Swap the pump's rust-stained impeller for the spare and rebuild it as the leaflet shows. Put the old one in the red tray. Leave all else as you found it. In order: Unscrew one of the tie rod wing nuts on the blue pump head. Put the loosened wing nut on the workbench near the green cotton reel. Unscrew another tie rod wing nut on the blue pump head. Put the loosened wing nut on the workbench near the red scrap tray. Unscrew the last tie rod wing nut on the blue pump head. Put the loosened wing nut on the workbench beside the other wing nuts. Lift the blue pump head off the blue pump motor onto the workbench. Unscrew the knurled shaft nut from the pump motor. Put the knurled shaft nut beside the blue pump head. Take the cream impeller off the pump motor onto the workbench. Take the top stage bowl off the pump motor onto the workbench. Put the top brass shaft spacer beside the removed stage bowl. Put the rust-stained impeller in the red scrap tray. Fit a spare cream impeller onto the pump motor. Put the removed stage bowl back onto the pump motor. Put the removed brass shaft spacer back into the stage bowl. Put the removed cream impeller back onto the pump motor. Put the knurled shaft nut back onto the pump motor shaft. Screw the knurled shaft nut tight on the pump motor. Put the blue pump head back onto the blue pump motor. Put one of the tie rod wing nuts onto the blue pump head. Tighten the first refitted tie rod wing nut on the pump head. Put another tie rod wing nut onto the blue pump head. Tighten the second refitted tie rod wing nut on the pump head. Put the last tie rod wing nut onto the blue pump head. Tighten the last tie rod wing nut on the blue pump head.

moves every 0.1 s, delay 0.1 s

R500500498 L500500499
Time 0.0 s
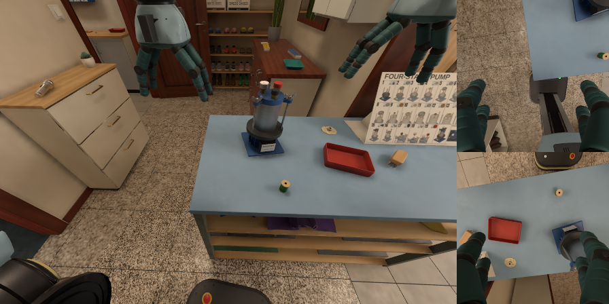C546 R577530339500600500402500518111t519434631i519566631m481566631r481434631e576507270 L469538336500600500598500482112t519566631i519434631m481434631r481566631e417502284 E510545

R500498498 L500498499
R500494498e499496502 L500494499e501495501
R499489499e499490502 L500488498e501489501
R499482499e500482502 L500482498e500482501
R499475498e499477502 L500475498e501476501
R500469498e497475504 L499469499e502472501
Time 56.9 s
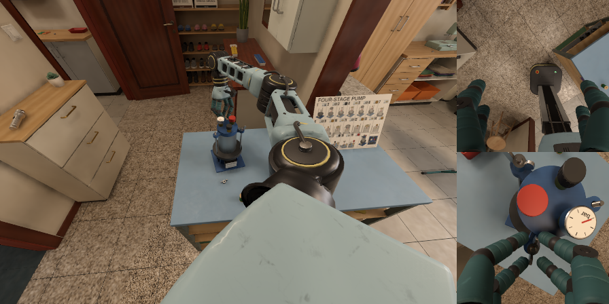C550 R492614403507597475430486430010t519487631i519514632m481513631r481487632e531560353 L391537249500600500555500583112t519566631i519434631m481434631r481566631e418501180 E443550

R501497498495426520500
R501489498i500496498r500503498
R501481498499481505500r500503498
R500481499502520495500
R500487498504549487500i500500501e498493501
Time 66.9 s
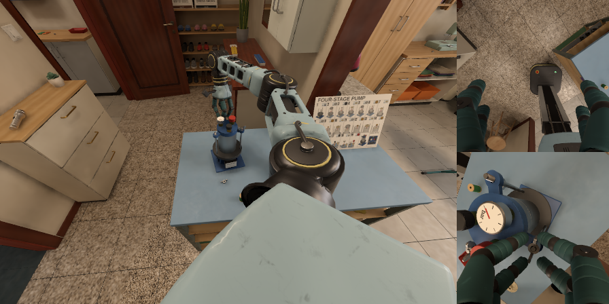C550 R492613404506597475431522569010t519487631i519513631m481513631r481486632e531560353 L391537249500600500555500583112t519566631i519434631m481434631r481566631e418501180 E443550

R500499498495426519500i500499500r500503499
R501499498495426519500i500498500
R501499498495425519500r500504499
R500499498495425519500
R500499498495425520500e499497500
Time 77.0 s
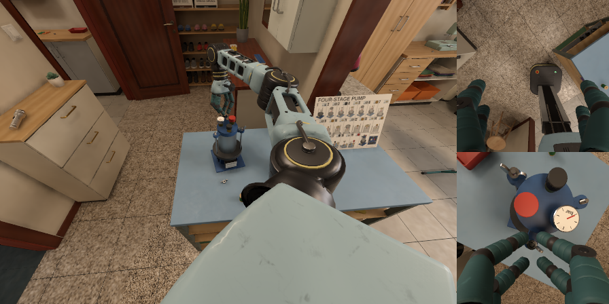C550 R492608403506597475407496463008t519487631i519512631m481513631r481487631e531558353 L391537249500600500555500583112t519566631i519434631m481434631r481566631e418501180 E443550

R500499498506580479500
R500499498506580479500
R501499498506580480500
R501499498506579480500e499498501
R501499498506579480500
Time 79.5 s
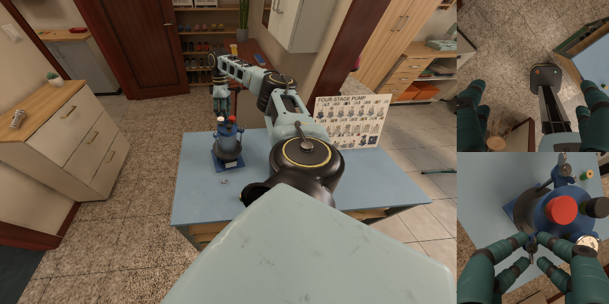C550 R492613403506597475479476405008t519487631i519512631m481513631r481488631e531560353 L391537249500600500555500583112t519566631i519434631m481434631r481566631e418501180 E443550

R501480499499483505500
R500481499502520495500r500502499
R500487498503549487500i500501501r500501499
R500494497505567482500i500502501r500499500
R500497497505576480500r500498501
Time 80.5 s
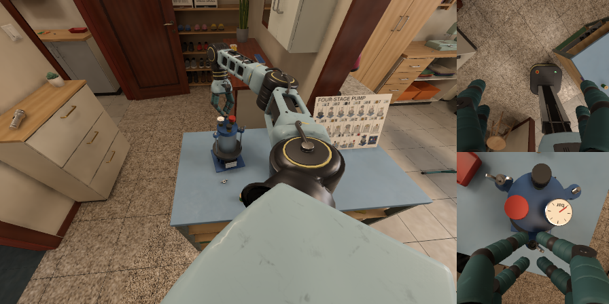C550 R492608403506597475404499473008t519487631i519512631m481513631r481488631e531559353 L391537249500600500555500583112t519566631i519434631m481434631r481566631e418501180 E443550

R500499498505580479500
R501499498505580480500
R501499498506580480500
R501499498506579480500
R501501498506576480500e498500501
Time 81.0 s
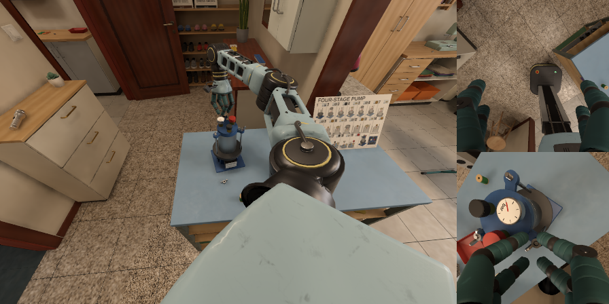C550 R492608403506597475434523572009t519487631i519513631m481513631r481487631e531559353 L391537249500600500555500583112t519566631i519434631m481434631r481566631e418501180 E443550

R500509498504561484500
R500517498503539490500
R500517498500502500500
R501511499498468509500
R501504499496443515500
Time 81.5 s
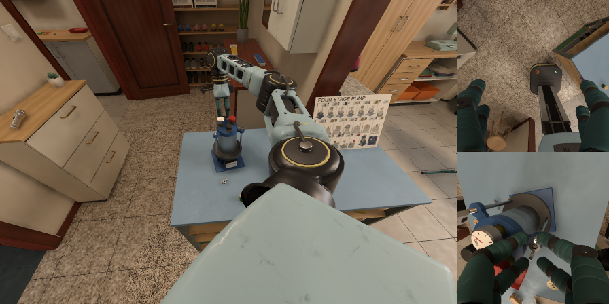C550 R492613403506597475481526595009t519487631i519513631m481513631r481486631e531560353 L391537249500600500555500583112t519566631i519434631m481434631r481566631e418501180 E443550

R501501498496432518500i500499500
R500500498495427519500
R500499498495426519500r500503500e499497500
R500499499495426519500i500498500
R500498498495426519500i500497500r500504499
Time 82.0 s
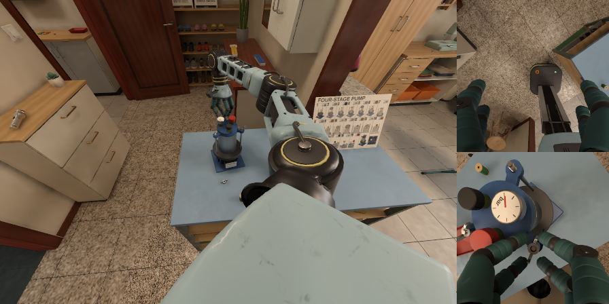C550 R492613403507597475408516536010t519487631i519514632m481513631r481485632e531560353 L391537249500600500555500583112t519566631i519434631m481434631r481566631e418501180 E443550

R500499498495426520500
R500499498495426520500i500496499
R500499498495426519500
R500499498495425519500r500504499
R501499498495425519500i500497498
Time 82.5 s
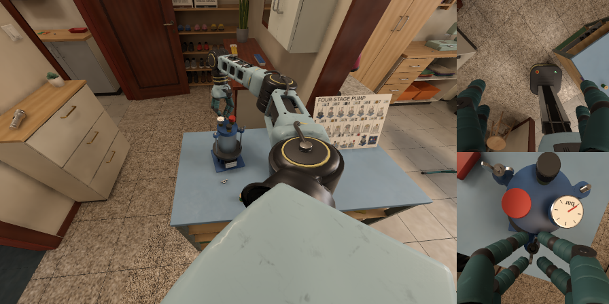C550 R492613403506597475414492449009t519487631i519513632m481513631r481487631e531560353 L391537249500600500555500583112t519566631i519434631m481434631r481566631e418501180 E443550

R501499498495425519500i500497498
R501499498495426519500r500503499e499496500
R501498498495429518500
R501498499497448514500i500497499
hold
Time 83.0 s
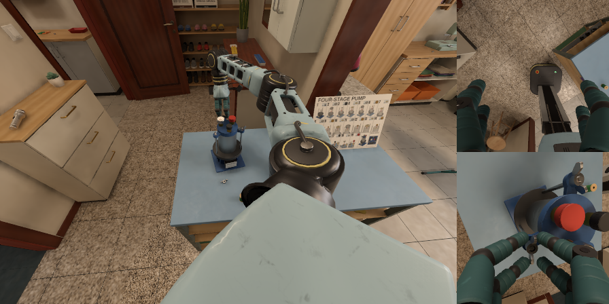C550 R492613403507597475505474403008t519487631i519512631m481513631r481488631e531559353 L391537249500600500555500583112t519566631i519434631m481434631r481566631e418501180 E443550

R500499499500487504500
Rr500501499
hold
hold
R501490498500506498500r500500499
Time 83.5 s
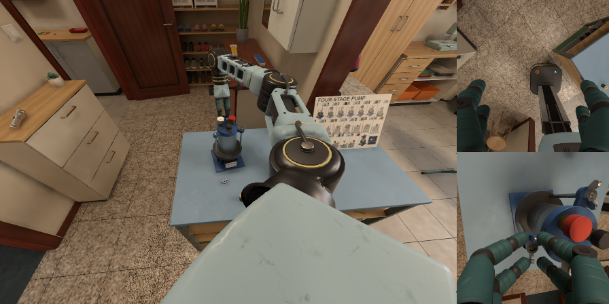C550 R492612404506597475517475405009t519487631i519512631m481513631r481489631e531559353 L391537249500600500555500583112t519566631i519434631m481434631r481566631e418501180 E443550

R501481498501514496500
R501481498502534491500i500498500r500499500
R501487497504553486500i500501501r500499501
R500494497505568483500i500502501
R500497498505575481500r500499501
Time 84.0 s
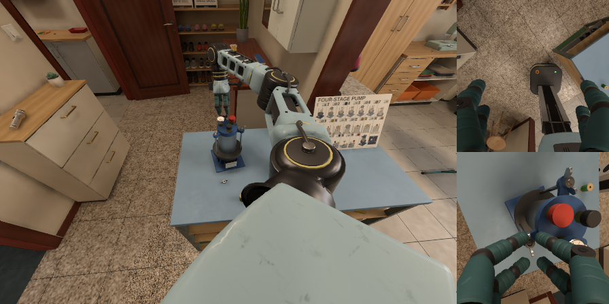C550 R492608403506597475478477405007t519487631i519511631m481513631r481488630e531558353 L391537249500600500555500583112t519566631i519434631m481434631r481566631e418501180 E443550

R500498498505578480500
R500499498505580479500
R501499498505580479500
R501499498506580479500e499498500
R501499498506580480500
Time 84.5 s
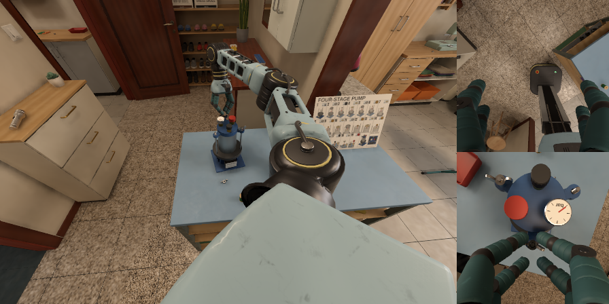C550 R492607403507597475404500473008t519487631i519512631m481513631r481487631e531559353 L391537249500600500555500583112t519566631i519434631m481434631r481566631e418501180 E443550

R501499498506579480500
R500499498505579480500
R500499498505579480500
R500499498505580479500
R501501498506577480500
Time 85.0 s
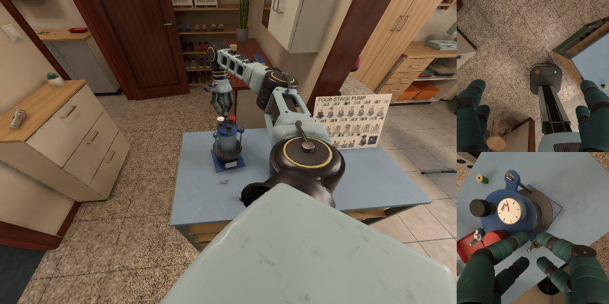C550 R492607403506597475434523571008t519487631i519512631m481513631r481487631e531558353 L391536249500600500555500583112t519566631i519434631m481434631r481566631e418501180 E443550

R501509498505562484500
R501517498503539490500
R501517498500502500500e498504500
R500510498498468509500e498500501
R500504499497444515500
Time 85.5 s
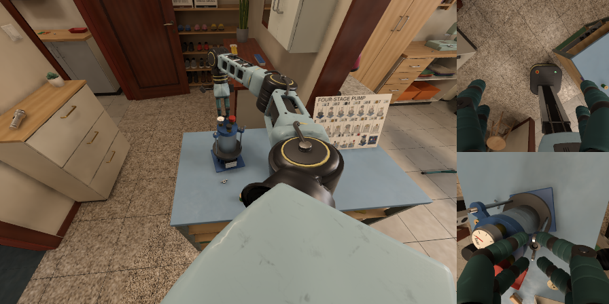C550 R492612403506597475487526596008t519487631i519512631m481513631r481487631e531560353 L391537249500600500555500583112t519566631i519434631m481434631r481566631e418501180 E443550

R500500498496432518500
R500500498495428519500
R500499498495427519500
R500499498495427519500
R501499498497431518500
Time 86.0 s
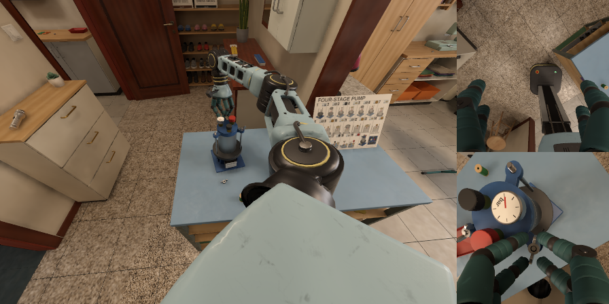C550 R492613403506597475408515537009t519487631i519513631m481513631r481487631e531560353 L391537249500600500555500583112t519566631i519434631m481434631r481566631e418501180 E443550

R501499498505451513500
R502500497514474508500
R502499496520493506500
R502499494520502505500t500505500i500494500m500494500r500505500
R501499495515504504500
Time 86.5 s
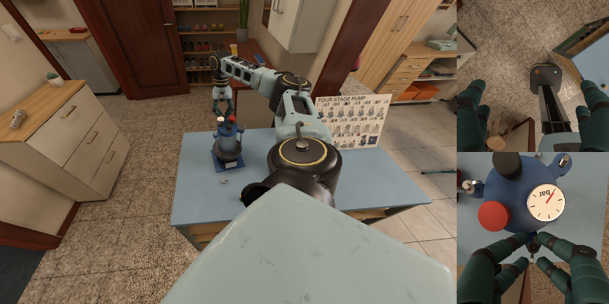C550 R492613403503599490400503498008t519488631i519512631m481513631r481487631e540560352 L391537249500600500555500583112t519566631i519434631m481434631r481566631e418501180 E443550

R500499496t500505500i500494500m500494500r500505500
Rt500505500i500500499m500499500r500506500
Rt500503498i500495497m500494497r500504498
Rt500506497i500488495m500489495r500510495
Rt500508495i500482492m500483491r500514492
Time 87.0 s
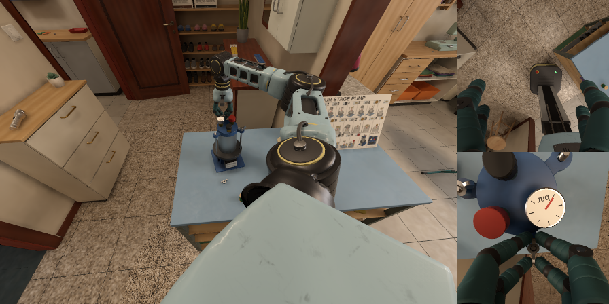C550 R492613403500600500400500501000t519493631i519509631m481508631r481492631e548558350 L391537249500600500555500583112t519566631i519434631m481434631r481566631e418501180 E443550

Rt500509496i500484493
Rm500485493
R500497498
R500495498
hold
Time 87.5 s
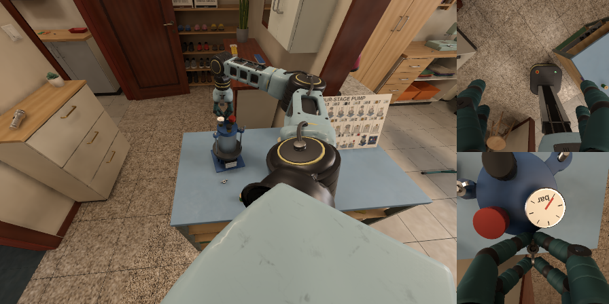C550 R492613403500600500400500501000t519493631i519508631m481508631r481493631e548558350 L391537249500600500555500583112t519566631i519434631m481434631r481566631e418501180 E443550

hold
hold
hold
R501492499
R502486500
R510481503
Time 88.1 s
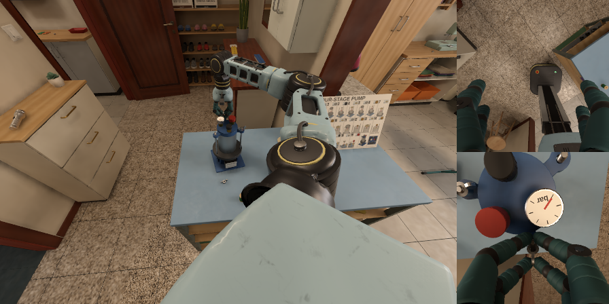C550 R492611403500600500400500501000t519493631i519508631m481508631r481493631e548558350 L391537249500600500555500583112t519566631i519434631m481434631r481566631e418501180 E443550

R520480508
R537490515
R551502521
R562517521
R566529517
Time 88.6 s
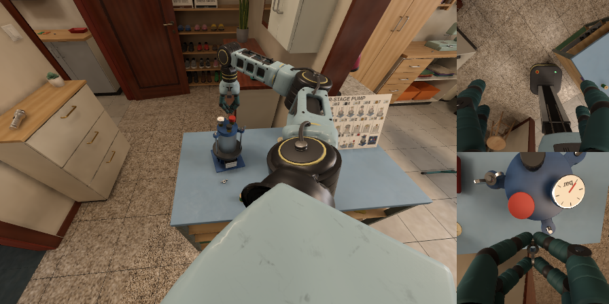C550 R501607407500600500400500501000t519493631i519508631m481508631r481493631e551556349 L391537249500600500555500583112t519566631i519434631m481434631r481566631e418501180 E443550

R565538507
R562545497
R555550484
R549553473e530490482
R540554462e528490481
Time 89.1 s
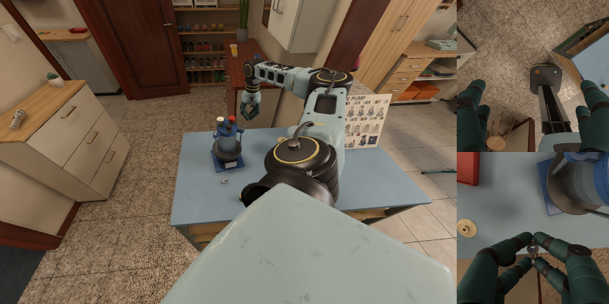C550 R525622410500600500400500501000t519493631i519508631m481508631r481493631e561554343 L391537249500600500555500583112t519566631i519434631m481434631r481566631e417501180 E443550

R532555454
R524554446
R517553442
R511552439
R506550439
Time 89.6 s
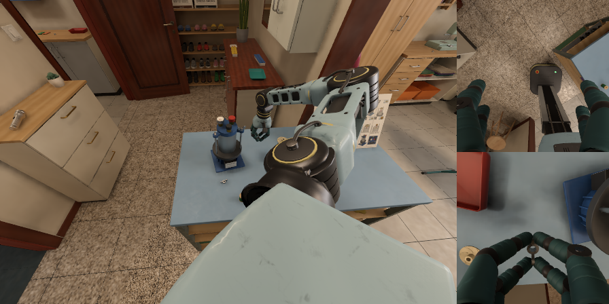C550 R538646391501600501400501501000t519493631i519508631m481508631r481493631e571549336 L390537249500600500555500583112t519566631i519434631m481434631r481566631e417501180 E443550

R503548447
R501546458
R500541474
R500536486
R500527494
